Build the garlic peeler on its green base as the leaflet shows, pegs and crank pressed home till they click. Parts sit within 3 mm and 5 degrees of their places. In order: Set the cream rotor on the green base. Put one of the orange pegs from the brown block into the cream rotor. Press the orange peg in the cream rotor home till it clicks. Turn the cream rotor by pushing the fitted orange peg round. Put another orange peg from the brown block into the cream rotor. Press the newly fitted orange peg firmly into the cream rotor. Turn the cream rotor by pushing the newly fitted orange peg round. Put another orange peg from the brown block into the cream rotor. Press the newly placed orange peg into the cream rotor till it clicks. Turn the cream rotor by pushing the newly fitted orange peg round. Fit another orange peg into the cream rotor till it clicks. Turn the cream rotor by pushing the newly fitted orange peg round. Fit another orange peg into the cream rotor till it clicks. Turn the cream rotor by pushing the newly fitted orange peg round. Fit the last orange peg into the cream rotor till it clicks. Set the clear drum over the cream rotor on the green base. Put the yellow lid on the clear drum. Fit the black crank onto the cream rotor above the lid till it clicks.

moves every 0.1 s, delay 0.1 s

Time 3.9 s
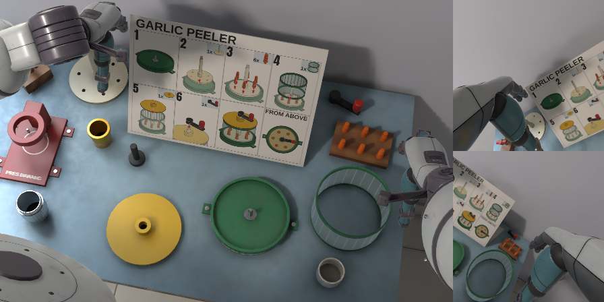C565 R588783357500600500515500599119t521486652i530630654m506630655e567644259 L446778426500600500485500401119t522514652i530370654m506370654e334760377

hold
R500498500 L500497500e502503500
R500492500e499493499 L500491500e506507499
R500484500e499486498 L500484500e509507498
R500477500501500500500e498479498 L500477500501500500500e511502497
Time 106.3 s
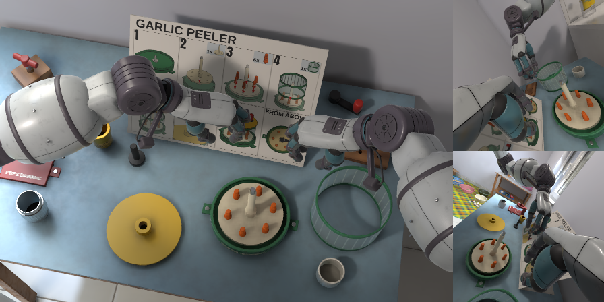C565 R552797380495600504413494550025t521536653i530581655m506581654e607726261 L508805391518598504403519486027t521466653i530418655m506418655e369775351

R549458510498509497500 L557501463502492492500
R548459510498508497500 L553501457502492493500
R546461509498507497500 L551501454502493493500
R537469508498505498500e502487503 L550501452502493493500
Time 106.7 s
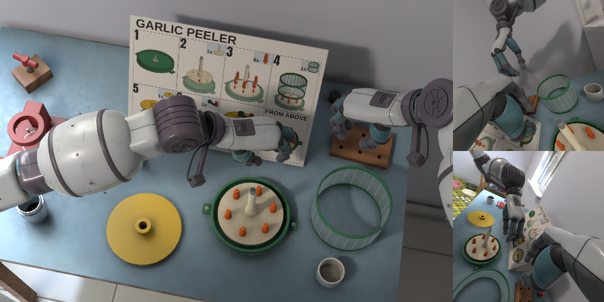C565 R572780383498600501420498560025t521536653i530581655m506581654e609720259 L530805377527596508407528475027t521466653i530418655m506418655e385787342

R525479505499503499500e501491504 L548502453502493494500e541528466
R513490503 L544508457501494495500
L537515465501495496500
L522525477501497497500
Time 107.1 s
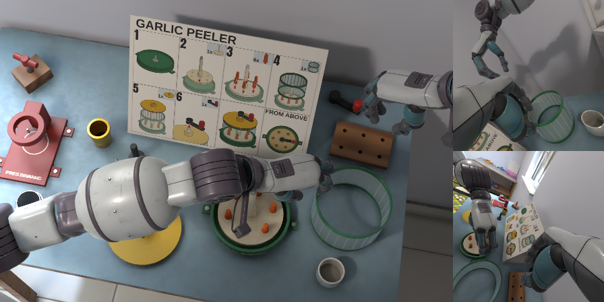C565 R581772385499600500422499563025t521536653i530581655m506581654e609717260 L549806360533594512412535468027t521466653i530418655m506418655e400796328

L508526490
L500518499
hold
hold
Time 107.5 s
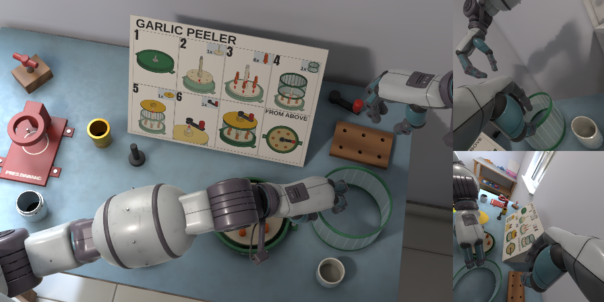C565 R581772385500600500422499563025t521536653i530581655m506581654e609717260 L553814356535593514413537467027t521466653i530418655m506418655e401800323

hold
hold
hold
L499505501t500498500i500502500m500502500
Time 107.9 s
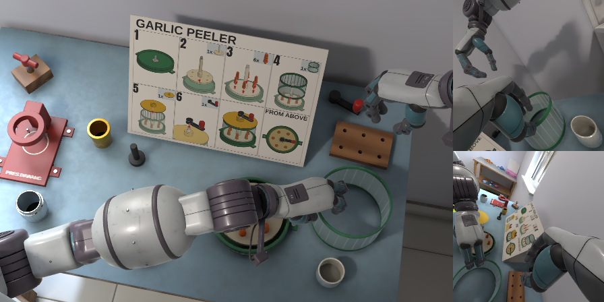C565 R581772385500600500422499563025t521536653i530581655m506581654e609717260 L553815356535593514413537467027t521466653i530418655m506418655e401800323

L499511501t500495500i500506500m500505500
R500500500 L500518501m500505500
L501522500t500496500i500506500m500505500
L500525500t500496500i500506500m500505500
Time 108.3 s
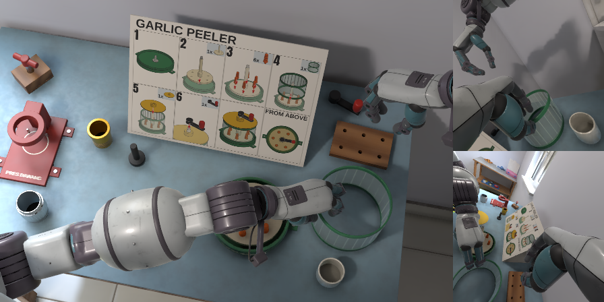C565 R581772385500600500422500563025t521536653i530581655m506581654e609717260 L553819356535593514413537467018t521461653i530424655m506423655e401801322

L500526500t500496500i500506500m500505500
L500521500t500496500i500506500m500506500
L500515500t500496500i500506500m500506500
L500508500t500496500i500506500m500506500
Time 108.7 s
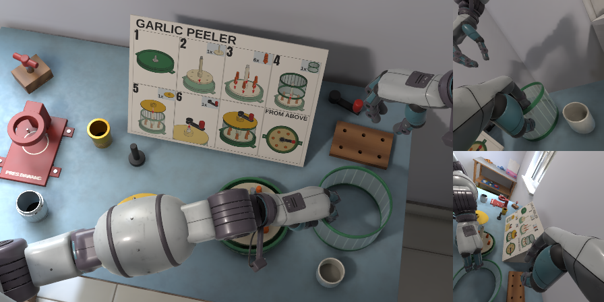C565 R581772385500600500422500563025t521536653i530581655m506581654e609717260 L553829356535593514413537467006t521457653i530431655m506430655e400803319

Lt500496500i500502499m500505499
R500500500 Lt500496499i500505498m500501499
Lt501488496i499509496m500503498
L500499500t502483493i499512495m500506496
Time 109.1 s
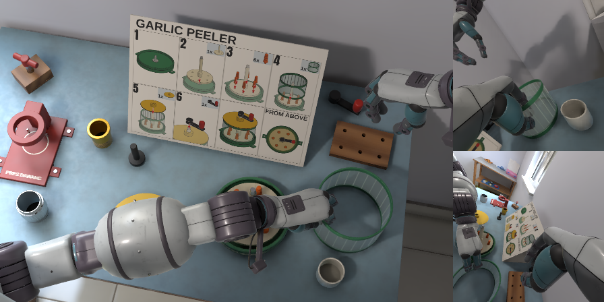C565 R581772385500600500422500563025t521536653i530581655m506581654e609717260 L553830356534593514413537467001t521454653i530434655m506432655e400803319

L500496500t501487495i499510496m500505497
L500491501t502486496i500510497m500506498
L500484501t502485496i500510497m501506498
L500472500t502485495e500494510
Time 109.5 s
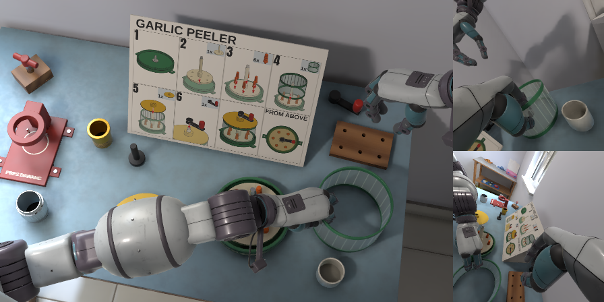C565 R581772385500600500422499563025t521536653i530581655m506581654e609717260 L553827356534593514413537467000t521455653i530435655m506433655e400802320

L500459499t502484495e502491513
L500445500t502482494i499511496m500506497e505488517
L499436500t502480493i499512495m500507496e508486519
L496432499t503479492e508485521
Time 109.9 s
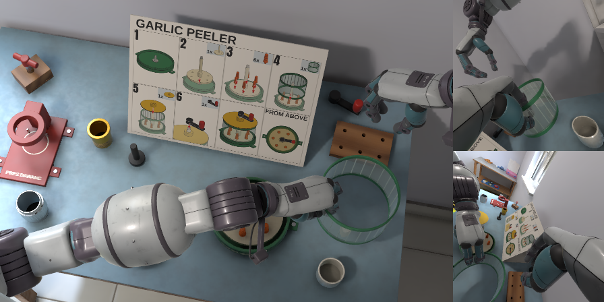C565 R581772385500600500422499563025t521536653i530581655m506581654e609717260 L553807356534593514413537467000t521454653i529436655m506433655e402798326

L489433500e504484522
L474441500i500512495e490487520
L458452500e474491517
L444469499e457496510
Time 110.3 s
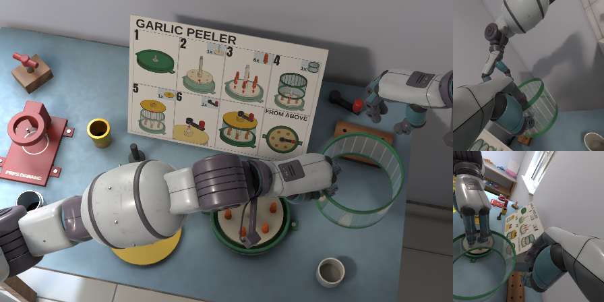C565 R581772385499600500422499563025t521536653i530581655m506581654e609717260 L544784356535593514413537467000t521454653i530436655m506433654e399793334

L436483500e444500503
L431495500e436501497
L431502500e432501492
L435514500e430501485
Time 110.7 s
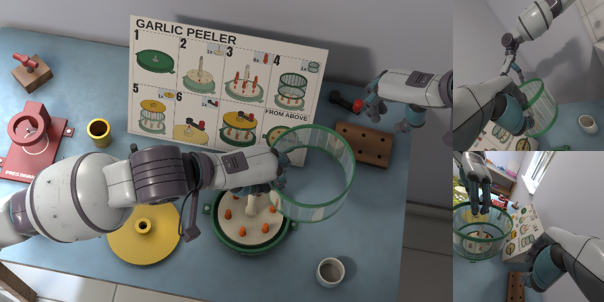C565 R581772385500600500422499563025t521536653i530581655m506581654e609717260 L517780356535593514414538467000t521454653i531436655m506433654e375793333

L442527500e432502478
L458546500e444506471
L475559500e460509468
L490564500e475511469
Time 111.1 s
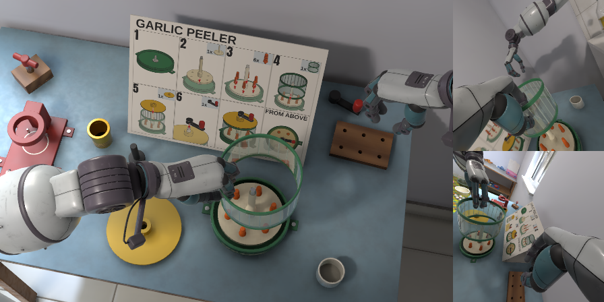C565 R580772385500600500422500563025t521536653i530581655m506581654e609717260 L500795356535593514413537467000t521454653i531436655m506433654e353795323

L497562500e485511473
L500549499e492509480
L500534500
L500520500
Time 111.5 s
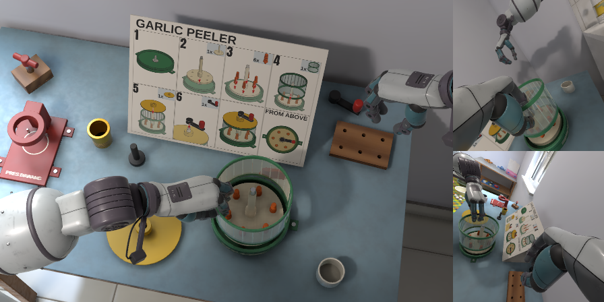C565 R581772385500600500422499563025t521536653i530581655m506581654e609717260 L499815356534593514413537467000t521454653i531436655m506433654e349798315

L499516499
L499509499
L500503500
hold
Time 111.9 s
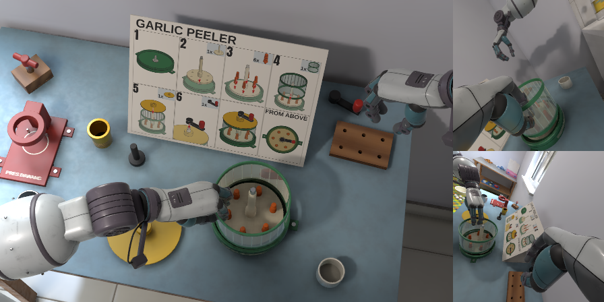C565 R581772385500600500422499563025t521536653i530581655m506581654e609717260 L499820356534593514413537467000t521454653i531436655m506433654e348799313

L500499500500500499500
hold
hold
L500499503499500501500
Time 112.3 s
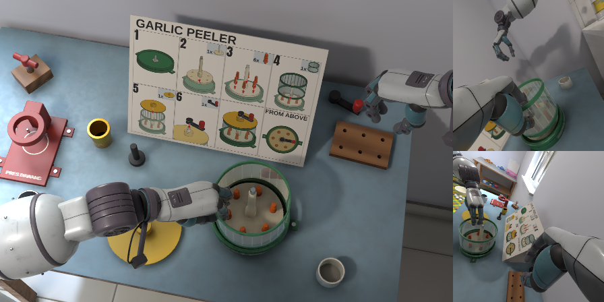C565 R581772385500600500422500563025t521536653i530581655m506581654e609717260 L499820356535593514413537467000t521454653i531436655m506433654e348799313

L500499506498500502500
L501498506498500502500
L500500503
L500504501499500500500
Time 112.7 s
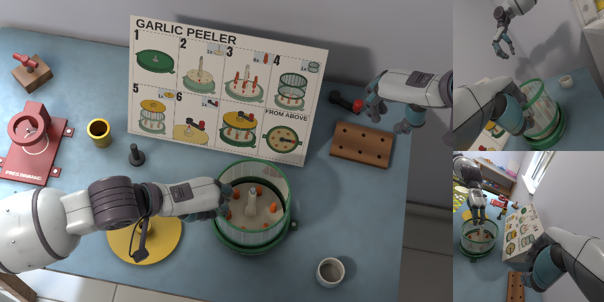C565 R581772385500600500422500563025t521536653i530581655m506581654e609717260 L499819357532594511412534466000t521454653i531436655m506433654e350798316

L499508500
L500510500
L500511500
L500511500
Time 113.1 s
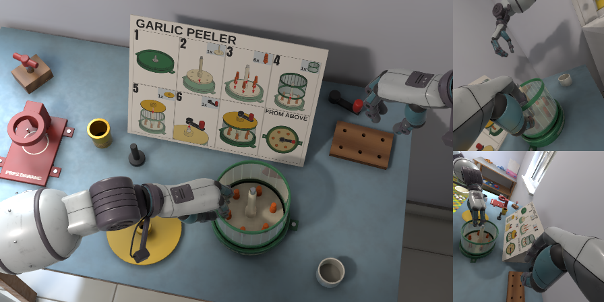C565 R581772385500600500422500563025t521536653i530581655m506581654e609717260 L499823358532594511412534466000t521454653i531436655m506433654e349798315

L499510500
L499506500
hold
L500501500
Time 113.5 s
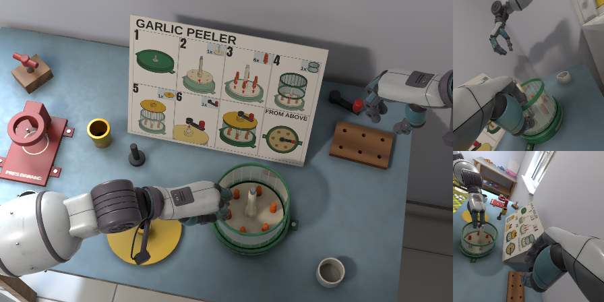C565 R581772385500600500422499563025t521536653i530581655m506581654e609717260 L499826357532594511412534466000t521454653i531436655m506433654e349799314

hold
hold
L500501502500502500500t502490497i499506498m500504499
L499501503500504500500t499500500i500501500m500501500
Lt500501500i500499500m500499500
